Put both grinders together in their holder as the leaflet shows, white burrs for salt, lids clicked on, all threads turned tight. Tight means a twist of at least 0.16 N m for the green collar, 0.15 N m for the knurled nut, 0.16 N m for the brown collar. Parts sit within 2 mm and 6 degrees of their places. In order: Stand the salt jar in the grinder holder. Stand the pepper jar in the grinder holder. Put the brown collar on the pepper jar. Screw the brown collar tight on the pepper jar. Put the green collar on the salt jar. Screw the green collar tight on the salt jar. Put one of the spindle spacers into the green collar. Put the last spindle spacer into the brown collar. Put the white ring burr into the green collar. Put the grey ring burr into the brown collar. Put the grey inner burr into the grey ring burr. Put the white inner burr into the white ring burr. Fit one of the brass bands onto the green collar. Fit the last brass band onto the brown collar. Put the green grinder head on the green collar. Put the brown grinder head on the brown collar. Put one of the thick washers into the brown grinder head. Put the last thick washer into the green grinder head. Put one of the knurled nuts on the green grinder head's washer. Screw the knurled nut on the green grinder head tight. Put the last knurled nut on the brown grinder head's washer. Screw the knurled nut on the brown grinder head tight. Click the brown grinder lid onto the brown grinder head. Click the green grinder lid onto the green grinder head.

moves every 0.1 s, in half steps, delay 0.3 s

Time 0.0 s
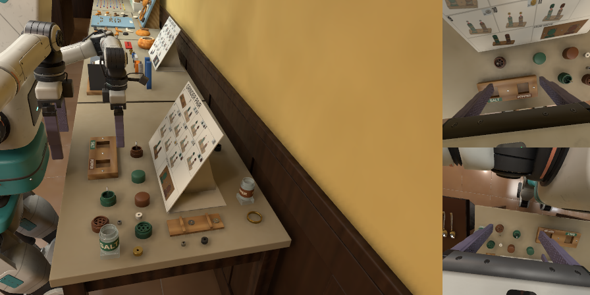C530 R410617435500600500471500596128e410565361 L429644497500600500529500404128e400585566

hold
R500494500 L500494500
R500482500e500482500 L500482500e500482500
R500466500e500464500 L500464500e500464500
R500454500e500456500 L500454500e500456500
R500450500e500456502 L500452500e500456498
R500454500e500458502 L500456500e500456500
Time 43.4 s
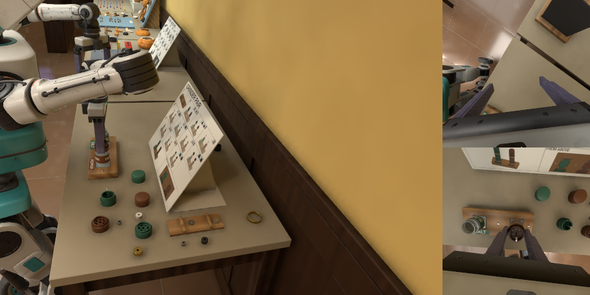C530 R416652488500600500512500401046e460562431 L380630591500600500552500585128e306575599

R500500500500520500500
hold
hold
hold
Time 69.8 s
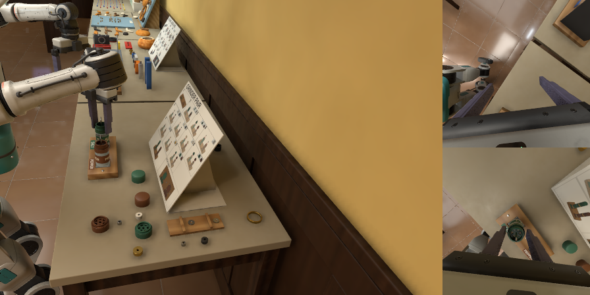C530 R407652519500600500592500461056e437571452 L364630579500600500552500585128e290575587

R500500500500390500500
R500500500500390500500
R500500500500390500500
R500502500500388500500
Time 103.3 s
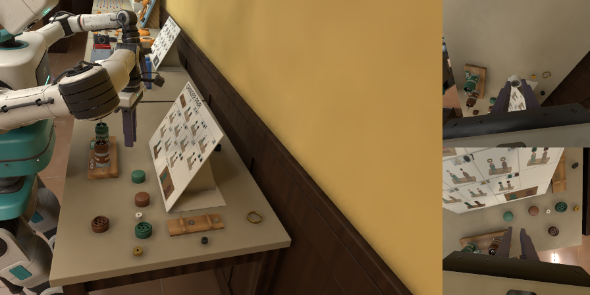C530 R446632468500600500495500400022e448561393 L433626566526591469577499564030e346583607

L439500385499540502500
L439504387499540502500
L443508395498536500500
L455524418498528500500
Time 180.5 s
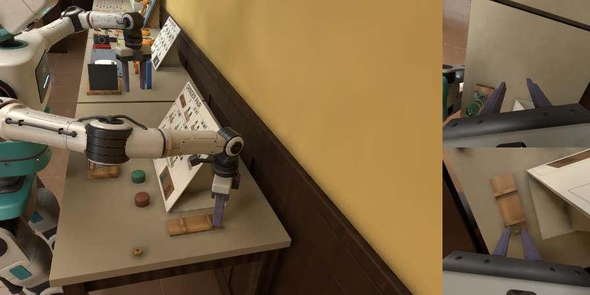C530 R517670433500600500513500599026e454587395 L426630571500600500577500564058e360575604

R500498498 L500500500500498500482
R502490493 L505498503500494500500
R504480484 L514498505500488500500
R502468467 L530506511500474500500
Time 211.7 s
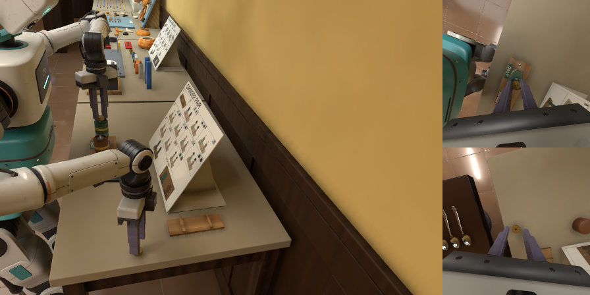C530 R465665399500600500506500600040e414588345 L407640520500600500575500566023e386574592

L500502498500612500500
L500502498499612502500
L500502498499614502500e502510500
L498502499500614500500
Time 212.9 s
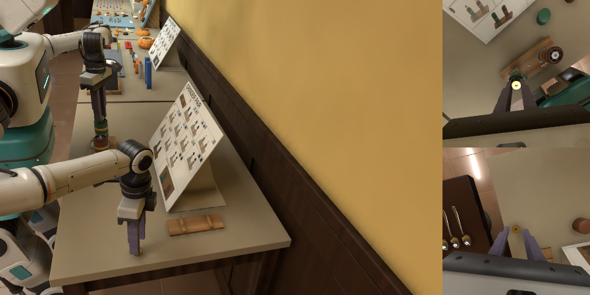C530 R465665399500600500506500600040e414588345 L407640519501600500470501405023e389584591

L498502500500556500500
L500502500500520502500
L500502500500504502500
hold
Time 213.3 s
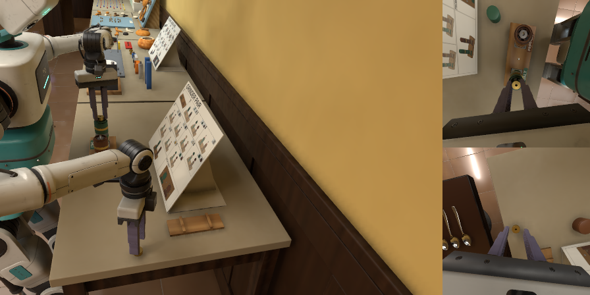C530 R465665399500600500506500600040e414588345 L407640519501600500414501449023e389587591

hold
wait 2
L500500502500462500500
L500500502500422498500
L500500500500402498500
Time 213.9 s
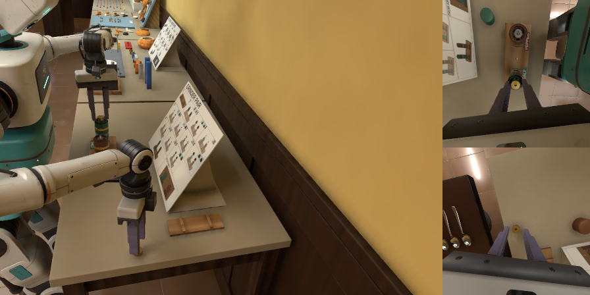C530 R465665399500600500506500600040e414588345 L407640519500600500412500453033e390587591

L500500500498394500500e494484501
L500498500498390500500
L500498500500388500500
L500500500500388500500
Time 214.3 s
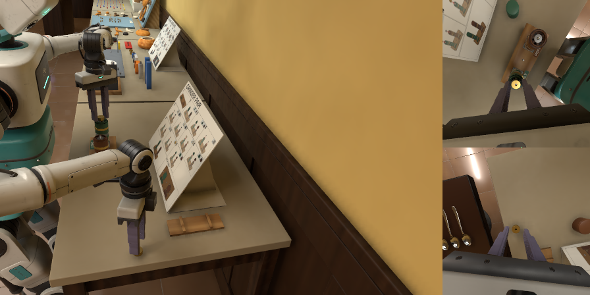C530 R465665399500600500506500600040e414588345 L407640519501600500444501417033e389586591

L500500500500390500500e496480501
L500500500498390500500
L500500500498388500500
L500500500500388500500
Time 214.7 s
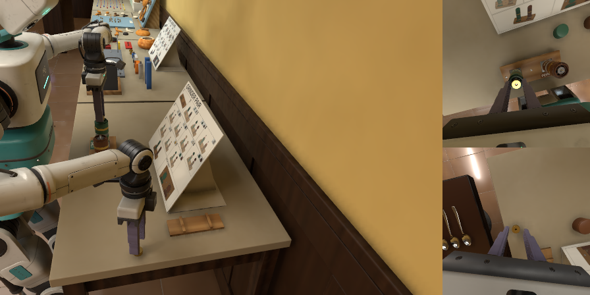C530 R465665399500600500506500600040e414588345 L407640519501600500526500404033e388583591

L502500500500388500500
L500500498500390500500e496480501
L500500500500390500500
L500498500500388500500
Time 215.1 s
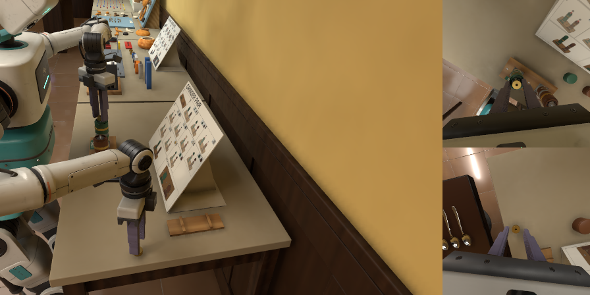C530 R465665399500600500506500600040e414588345 L407640520500600501590500457033e388579592

L500500500498388500500
L500500500500390500500e492480502
L500500500500390500500
L500498500500388500500
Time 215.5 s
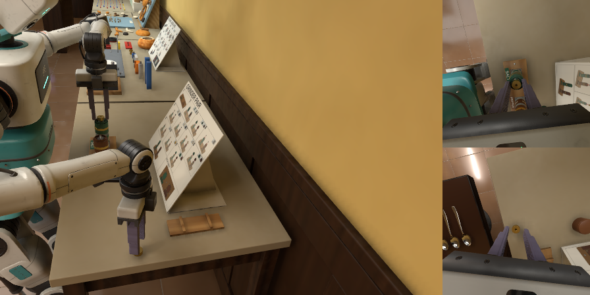C530 R465665399500600500506500600040e414588345 L407640519500600501592500540033e387575591

L500498500500390500500
L500500500500396500500e495480497
L500500500500408500483
L500500500500444500500
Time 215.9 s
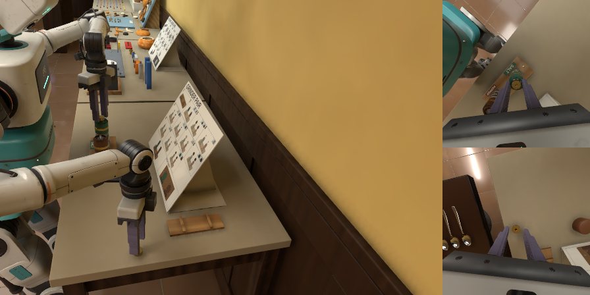C530 R465665399500600500506500600040e414588345 L407640519499600500529500596033e386572591

L500500500500478500500
hold
hold
hold
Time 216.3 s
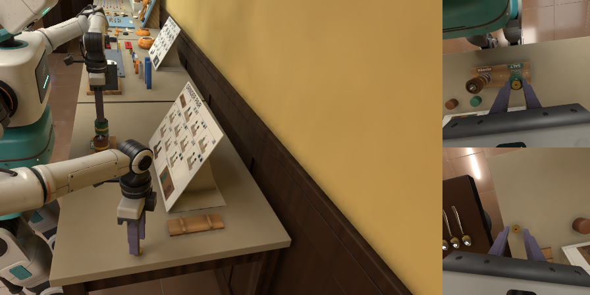C530 R465665399500600500506500600040e414588345 L407640519500600500466500594033e385569591

hold
L500500500500540500500
L500500500500580500500
L500500500500598500500
L500500500500606500500e504512501
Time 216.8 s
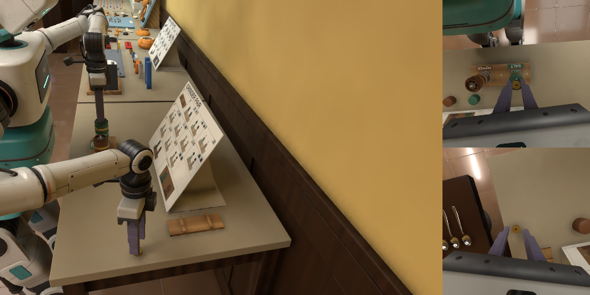C530 R465665399500600500506500600040e414588345 L407640519500600500468500595023e385569591

L500500500500610500500
L500500500500612500500
L500500500500612500500
L500500500500612500500e502512501
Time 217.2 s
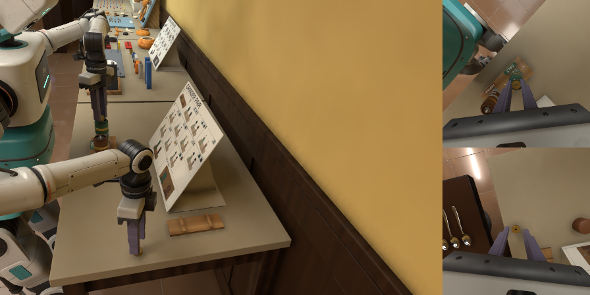C530 R465665399500600500506500600040e414588345 L407640519499600500543500590023e386572591

L500500498500612500500
L500500498500612500500
L500500500498614500500
L500500500498612500500e500512500
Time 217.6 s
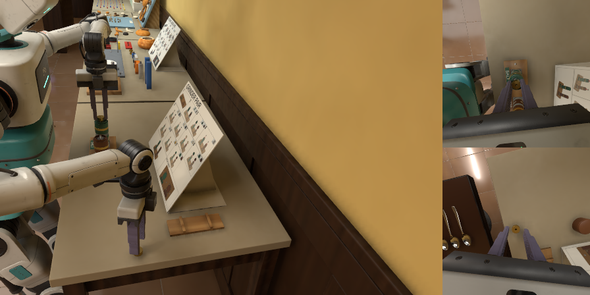C530 R465665399500600500506500600040e414588345 L407640519500600501597500526023e387576591

L500500500500612500500
L500500498500612500500
L500500500500612500500
L500502500500612500500e503512497
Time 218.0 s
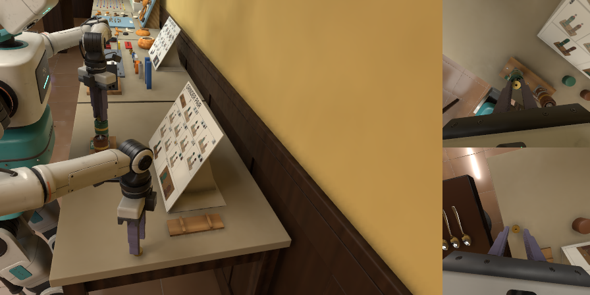C530 R465665399500600500506500600040e414588345 L407640519500600500582500443023e387579592

L500502500500612500500
L500500500500612500500
L498502500500612500500
L498502500500612500500e501508498
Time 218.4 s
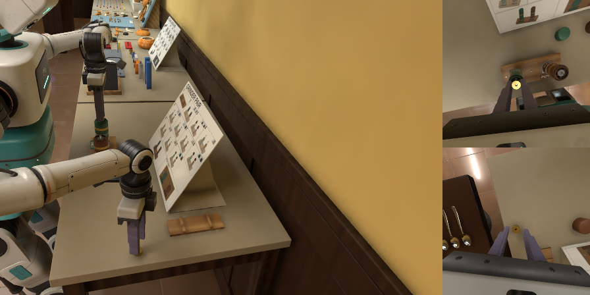C530 R465665399500600500506500600040e414588345 L407640519500600500510500401023e388583591

L498502500500606500500
L500502500500592500510
L500500500500556500500
L500500500500520500500
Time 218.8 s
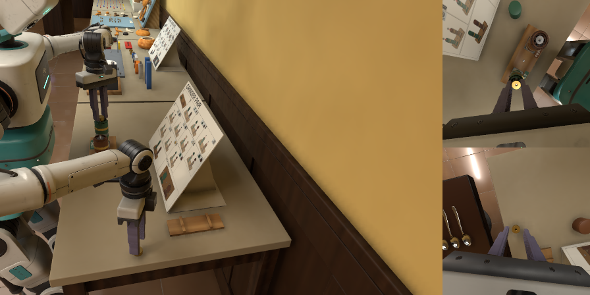C530 R465665399500600500506500600040e414588345 L407640519501600500431500427023e389586591

hold
hold
hold
hold
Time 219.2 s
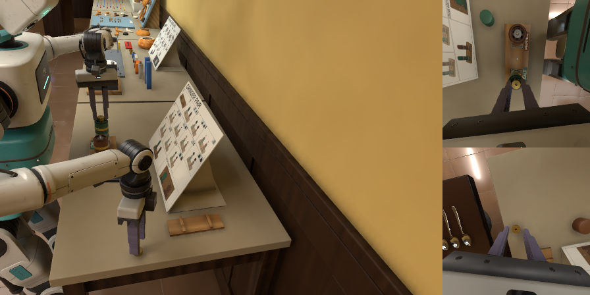C530 R465665399500600500506500600040e414588345 L407640519500600500410500455034e389587591

hold
L500500500500464500500
L500500500500426500500
L500500500500406500500e497484503
L500500500500396500500
L500500500500392502500
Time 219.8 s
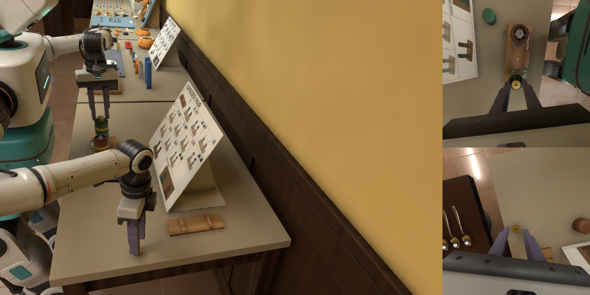C530 R465665399500600500506500600040e414588345 L407640519501600500416500445033e389587591

L500500500498394500500
L500500500500394500500e495482503
L498500500500392500500
L500500500500392500500
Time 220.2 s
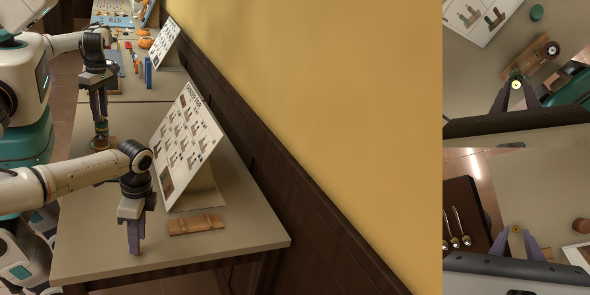C530 R465665399500600500506500600040e414588345 L407640519500600500478500402033e389584591

L500500500498394500500
L500500500498394500500
L500500500500392500500e498482499
L500500500500392500500
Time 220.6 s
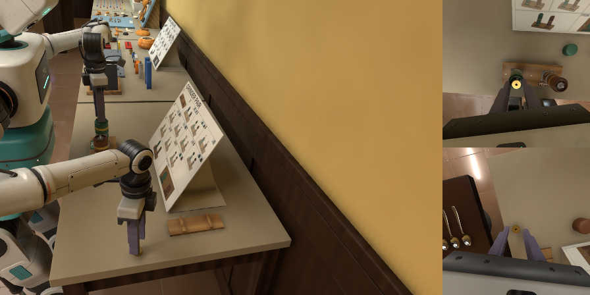C530 R465665399500600500506500600040e414588345 L407640519501600501557500418033e388581592

L500500500500392500500
L500500500500392500500e496482499
L500500500500394500500
L500500500500394500500
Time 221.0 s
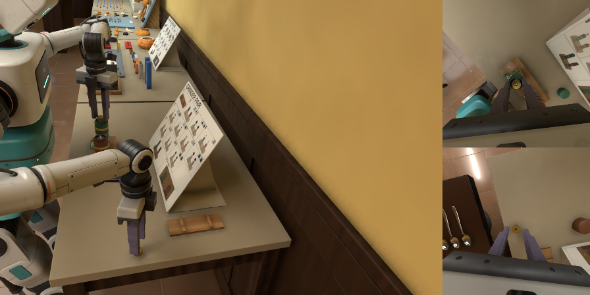C530 R465665399500600500506500600040e414588345 L407640519500600500599500487033e387578592

L500500500500392500500
L500500500500392500500e494478500
L500500500500394500500
L500498498500400500500
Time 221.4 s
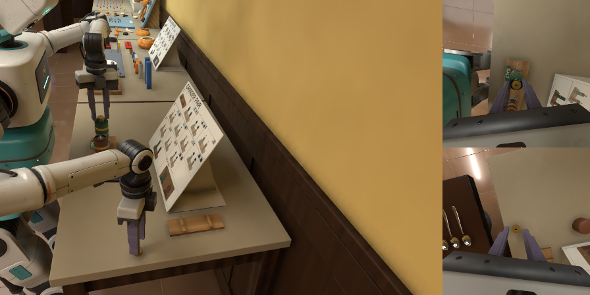C530 R465665399500600500506500600040e414588345 L407640519500600501577500564033e387575591

L500500500500412500482
L500500500500446500500
L500500500500480500500
hold
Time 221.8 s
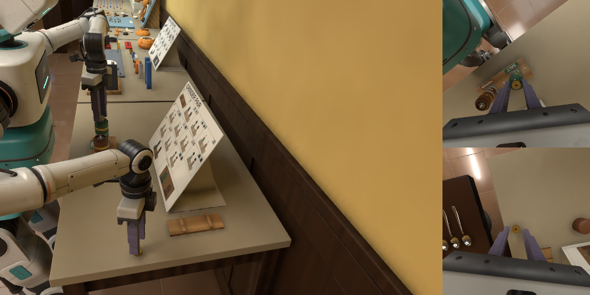C530 R465665399500600500506500600040e414588345 L407640519499600500507500600033e385571591

hold
hold
hold
L500500500500538500500
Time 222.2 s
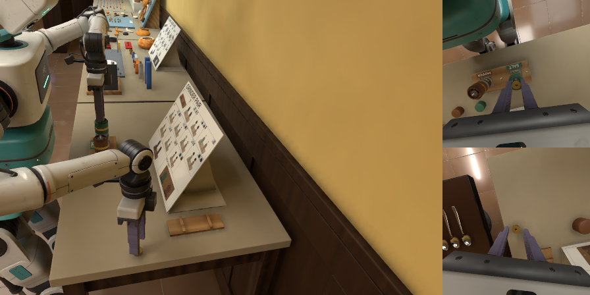C530 R465665399500600500506500600040e414588345 L407640519499600500482500598024e385570591

L500500500500578498500
L500500500500596500500e504512501
L500500500500606500500
L500500500500610500500
L500500500498610500500e502514500
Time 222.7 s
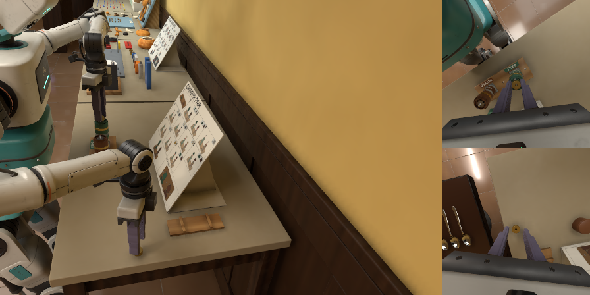C530 R465665399500600500506500600040e414588345 L407640519500600500521500598024e386572591

L500500498498610500500
L500500498500612500500
L500500498500612500500
L500500500500610500500e502510500
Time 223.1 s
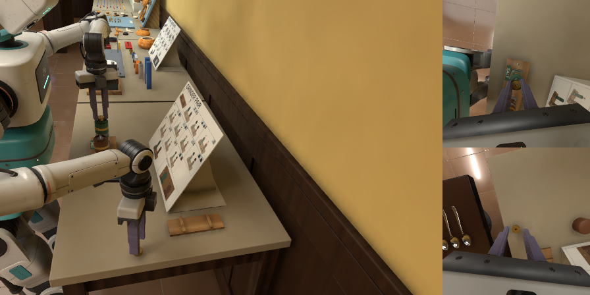C530 R465665399500600500506500600040e414588345 L407640520500600500587500550024e387575592

L500500500500612500500
L498500500500612500500
L498500500500612500500
L500500500500610500500
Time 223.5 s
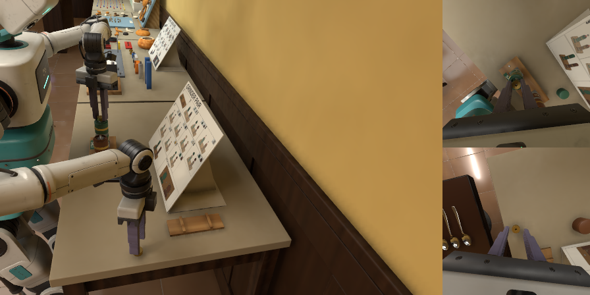C530 R465665399500600500506500600040e414588345 L407640519500600500595500468024e387578592

L500500500502610500500e505508497
L500502500502610500504
L500500500500606500500
L500500500500596500500
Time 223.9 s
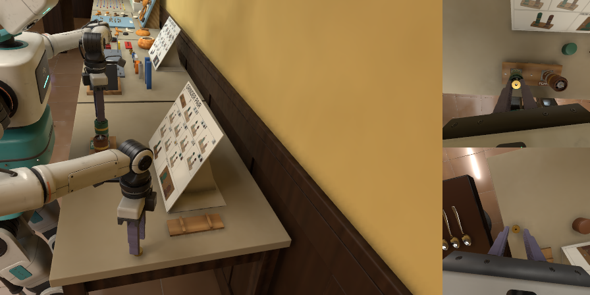C530 R465665399500600500506500600040e414588345 L407640519500600500538500407023e388582592

L500500500500578500500
L500500498500562500500e502504500
L500500498500554500500
L500500498500552500500
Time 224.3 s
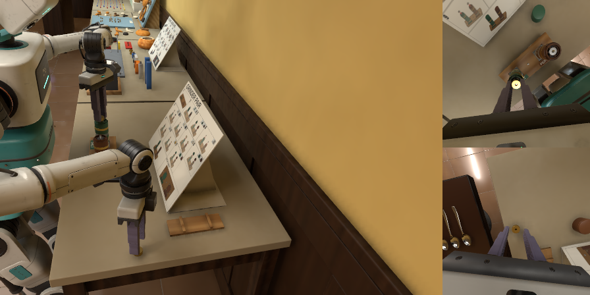C530 R465665399500600500506500600040e414588345 L407640519500600500464500407023e389585591

L500500500500554500500
L500500500500550500500
L500500498500530500490
hold
